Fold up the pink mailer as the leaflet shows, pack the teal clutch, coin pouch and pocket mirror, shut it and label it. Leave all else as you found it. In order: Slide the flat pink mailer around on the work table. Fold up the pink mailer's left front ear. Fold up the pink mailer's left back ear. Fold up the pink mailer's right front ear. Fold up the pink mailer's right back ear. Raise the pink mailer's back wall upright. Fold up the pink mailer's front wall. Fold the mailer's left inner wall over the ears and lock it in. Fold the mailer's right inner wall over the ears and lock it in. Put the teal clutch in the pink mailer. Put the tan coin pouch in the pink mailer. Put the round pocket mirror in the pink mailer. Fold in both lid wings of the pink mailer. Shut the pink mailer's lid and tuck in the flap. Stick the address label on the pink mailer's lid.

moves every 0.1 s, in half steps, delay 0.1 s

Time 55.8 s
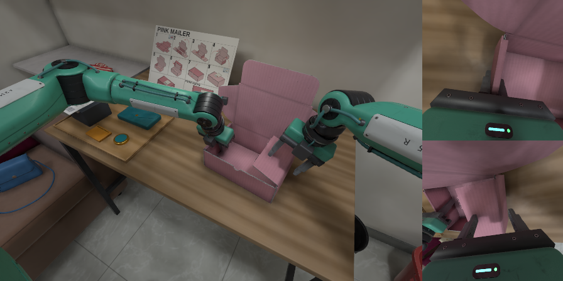C545 R554613338475595517579530446080e592538241 L512631373518594527582500443010e411567371

R501536516508502471500e482478530
R507534511505504465487
R513532507503506466500
R516532505505504467488
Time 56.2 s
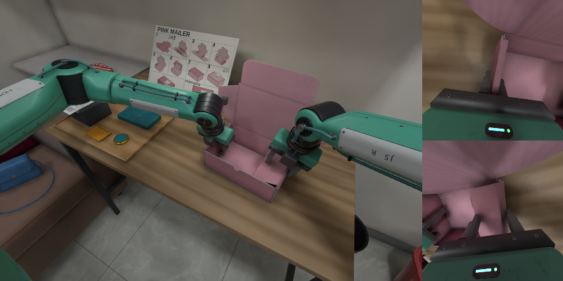C545 R554620341494597523583518447056e589534247 L512631373518594527582500443010e411567371

R518528502510504471500
R514524503512502479487e497504508
R512514501509502487500e504512500
hold
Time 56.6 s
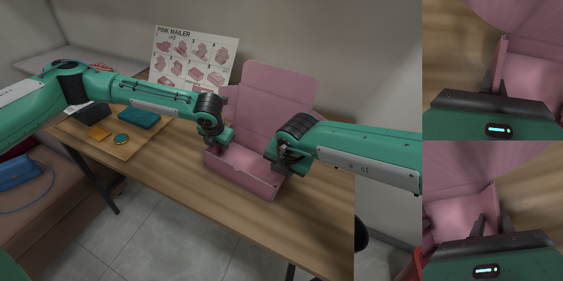C545 R557626341516594530583503445032e586532251 L512631373518595527582500443010e411567371

hold
hold
R504500500500500502490
R506500498500498504490
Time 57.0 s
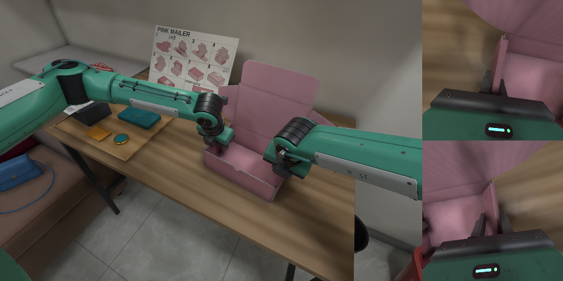C545 R558626341517594531583503445031e586532251 L512631373518595527582500443010e411567371

R504498498502498504490
R506498498502498504490
R502498500502498504490
R502498500500500500491
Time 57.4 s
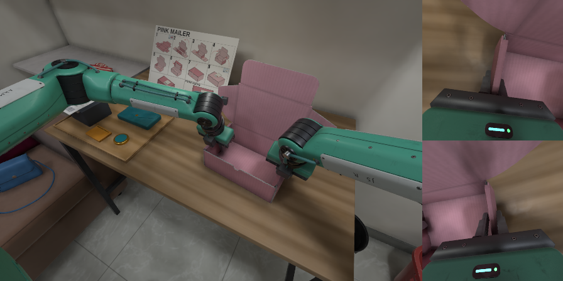C545 R559626340514594531584506445015e588533248 L512631373518595527582500443010e411567371

R500500500496502494493
R502500500493504491493
R502500500495502492494
R500498500500500498495
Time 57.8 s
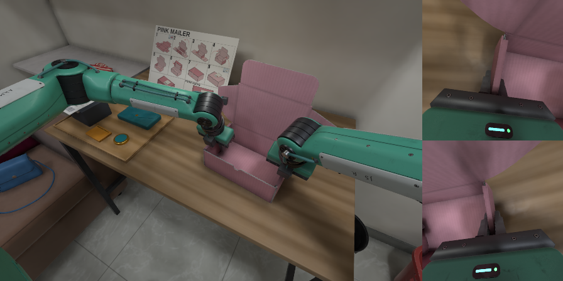C545 R560626340519594528583500444010e586531251 L512631373518595527582500443010e411567371

R500498500500500500495
R500498500500500500495
hold
hold
